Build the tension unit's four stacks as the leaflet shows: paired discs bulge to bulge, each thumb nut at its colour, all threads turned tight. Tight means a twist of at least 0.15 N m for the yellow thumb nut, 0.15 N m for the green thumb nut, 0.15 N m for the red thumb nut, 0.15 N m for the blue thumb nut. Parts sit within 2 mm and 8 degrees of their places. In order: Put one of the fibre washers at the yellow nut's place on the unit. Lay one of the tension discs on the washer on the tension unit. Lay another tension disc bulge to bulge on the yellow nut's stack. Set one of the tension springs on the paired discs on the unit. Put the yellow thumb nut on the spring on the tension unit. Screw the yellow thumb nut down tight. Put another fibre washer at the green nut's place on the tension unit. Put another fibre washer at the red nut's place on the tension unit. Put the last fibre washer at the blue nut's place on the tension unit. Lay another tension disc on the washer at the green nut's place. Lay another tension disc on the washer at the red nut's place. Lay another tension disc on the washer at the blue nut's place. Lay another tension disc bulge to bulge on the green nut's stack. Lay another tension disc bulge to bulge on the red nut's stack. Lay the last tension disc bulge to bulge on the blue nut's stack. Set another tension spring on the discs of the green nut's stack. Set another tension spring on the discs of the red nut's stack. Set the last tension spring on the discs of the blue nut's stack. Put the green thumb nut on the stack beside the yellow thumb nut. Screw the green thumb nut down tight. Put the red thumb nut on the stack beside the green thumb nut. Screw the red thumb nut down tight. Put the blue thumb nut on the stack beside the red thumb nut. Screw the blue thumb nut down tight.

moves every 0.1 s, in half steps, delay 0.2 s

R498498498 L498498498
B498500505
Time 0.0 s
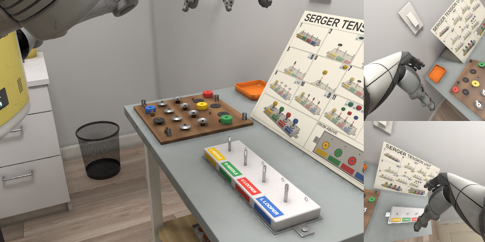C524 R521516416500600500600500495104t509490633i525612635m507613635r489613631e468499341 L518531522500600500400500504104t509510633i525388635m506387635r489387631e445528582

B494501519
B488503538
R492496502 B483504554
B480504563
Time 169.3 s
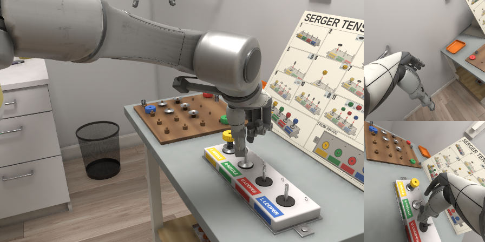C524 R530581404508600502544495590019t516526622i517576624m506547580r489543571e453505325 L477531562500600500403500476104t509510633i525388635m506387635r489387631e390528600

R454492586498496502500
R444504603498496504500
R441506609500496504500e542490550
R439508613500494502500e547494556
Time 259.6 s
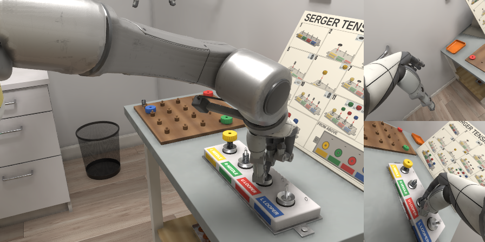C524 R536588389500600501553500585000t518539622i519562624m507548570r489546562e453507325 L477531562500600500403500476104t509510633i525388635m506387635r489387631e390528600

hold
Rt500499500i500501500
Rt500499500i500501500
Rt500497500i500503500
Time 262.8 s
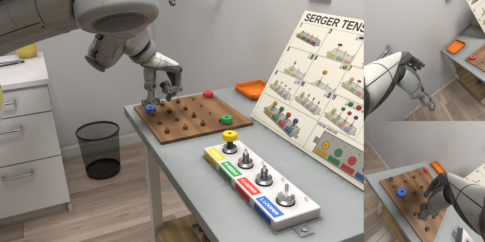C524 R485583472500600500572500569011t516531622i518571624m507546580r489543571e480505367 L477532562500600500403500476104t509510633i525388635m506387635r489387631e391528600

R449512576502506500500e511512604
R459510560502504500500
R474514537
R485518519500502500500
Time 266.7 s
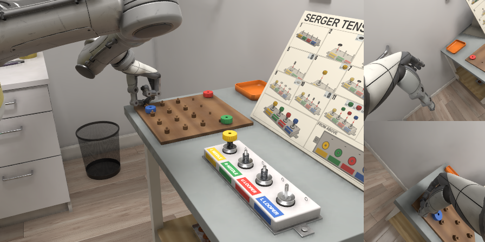C524 R471594495500600500577500564000t518538622i519563623m507547577r489543569e486513401 L477532563500600500403500476104t509510633i525388635m506387635r489387631e391528600

R500476498m500500497r500500497
R500470494i501495498m500500497r500501497e494474494
R507466482e493468478
R518462463m500501498r500501498e492468456
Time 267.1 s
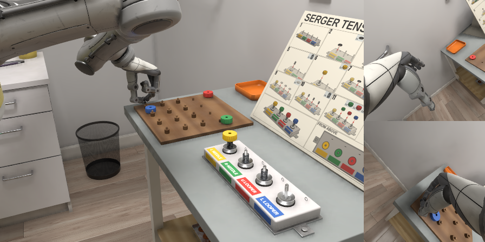C524 R471591495500600500576500564000t518539622i519563624m507547573r489544565e486511401 L477532563500600500403500476104t509510633i525388635m506387635r489387631e391528600

R535470438e495478422
R548478416500498500500e491486396
R558484397e485492377
R563484387e472490369
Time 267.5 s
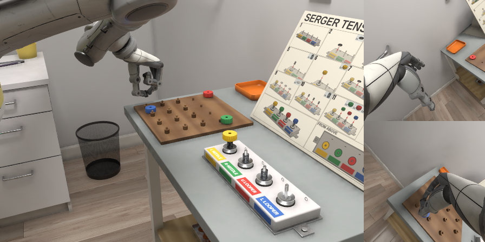C524 R475585489500600500576500564000t518539622i519563624m507548570r489545562e484505392 L477532563500600500403500476104t509510633i525388635m506387635r489387631e391528600

R565484383e462492366
R565484383500498500500e452492372
R567484383e445492380
R569484383e439490393
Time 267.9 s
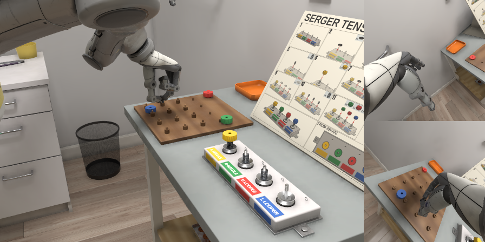C524 R488582467500600500576500565000t518539622i519563624m507548570r489545562e479503365 L477532562500600500403500476104t509510633i525388635m506387635r489387631e390528600

R567486381e436490405
R567484383
R567488383498500500500
R567492383
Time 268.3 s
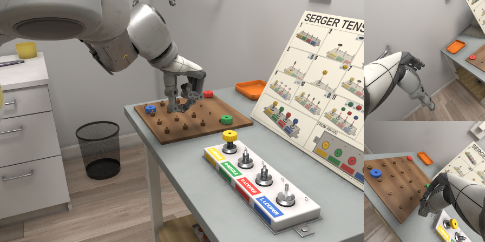C524 R501579443500600500575500566000t518539622i519563624m507548570r489545562e466501342 L477531562500600500403500476104t509510633i525388635m506387635r489387631e390528600

R567494383
R567494385500498498500e456494462
R565496385e465492472
R565496385
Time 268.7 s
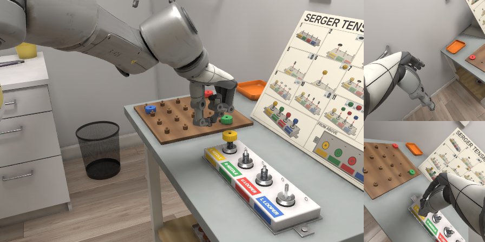C524 R514577422499600500575500566000t518539622i519563624m507548570r489545562e454501328 L477531562500600500403500476104t509510633i525388635m506387635r489387631e391528600

R565498385
R563500389498498500500
R558498399
R548498414
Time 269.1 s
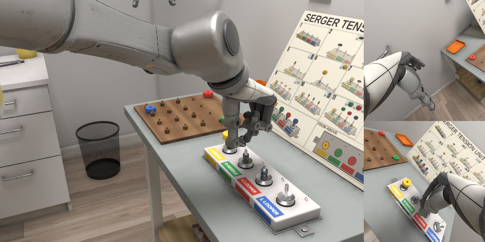C524 R529577395500600501575500567000t518539622i519563624m507548570r489545562e447500322 L477531562500600500403500476104t509510633i525388635m506387635r489387631e390528600

R537502432
R526508451
R515514473e512504509
R506516490
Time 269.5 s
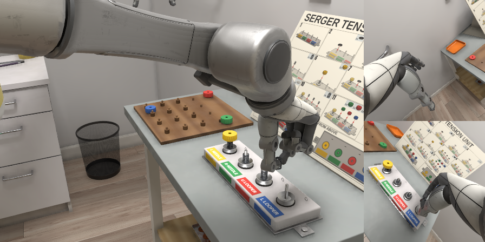C524 R540577377500600501574500567000t518539622i519563624m507548570r489545562e446503321 L477531562500600500403500476104t509510633i525388635m506387635r489387631e390528600

R500510500
hold
R496500500
hold
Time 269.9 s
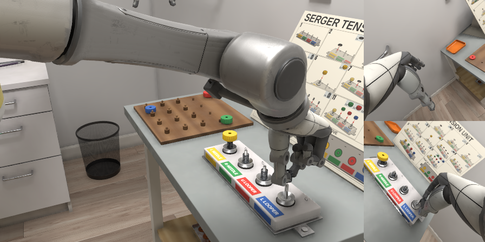C524 R542580373500600500574500567000t518539622i519563624m507548570r489545562e448503322 L477532562500600500403500476104t509510633i525388635m506387635r489387631e391528600

hold
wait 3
R498496502
R498496504
hold
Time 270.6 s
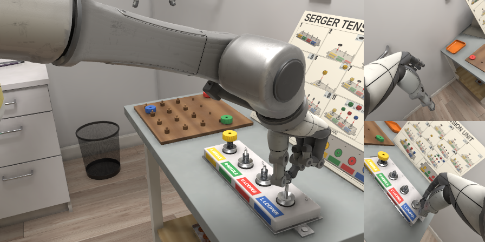C524 R542581373500600500574500567000t518539622i519563624m507548570r489545562e448503322 L477531562500600500403500476104t509510633i525388635m506387635r489387631e391528600

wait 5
R498500498
R498502496
R498504498
R496504500
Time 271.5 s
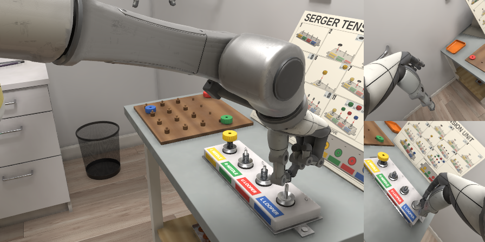C524 R542580374500600500574500567000t518539622i519563624m507548570r489545562e448503322 L477531562500600500403500476104t509510633i525388635m506387635r489387631e391528600

R496504500
R498504500
R498510500
R498516500
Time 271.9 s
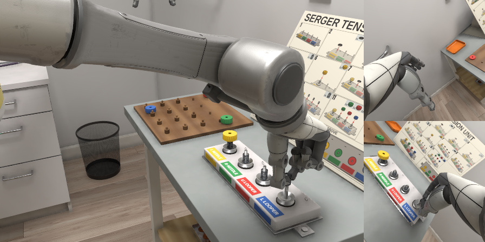C524 R542582374500600500574500567000t518539622i519563624m507548570r489545562e448504322 L477531562500600500403500476104t509510633i525388635m506387635r489387631e391528600

R498520500
R498520500
R498518500
R498516500
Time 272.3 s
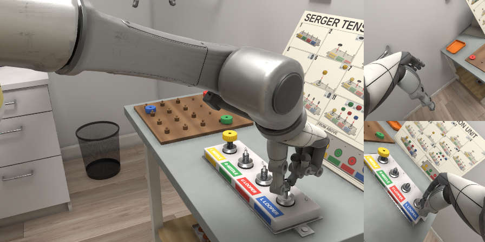C524 R542584374500600500574500567000t518539622i519563624m507548570r489545562e449505322 L477531562500600500403500476104t509510633i525388635m506387635r489387631e391528600

hold
hold
hold
Rt500503499i501497499r500501500
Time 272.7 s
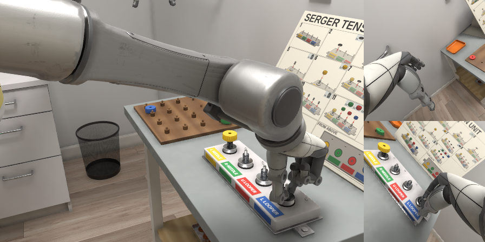C524 R542588373500600500574500567000t518539622i519563624m507548570r489545562e449506322 L477531562500600500403500476104t509510633i525388635m506387635r489387631e391528600

Rt500501500i500499500
Rt500499500i500501500r500499500
Rr500499500
Rt500499500
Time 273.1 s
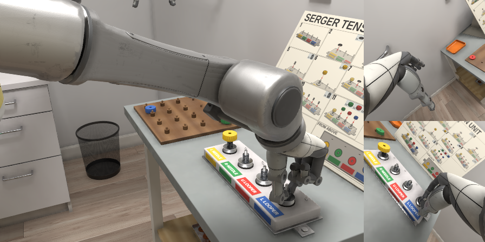C524 R542588373500600500574500567001t518538622i519563624m507548570r489546562e449506322 L477531562500600500403500476104t509510633i525388635m506387635r489387631e391528600

Rt500499500i500501500
Rt499497500i499503500
Rt499494500i499506500m500499503r500500503
Rm500499506r500499506
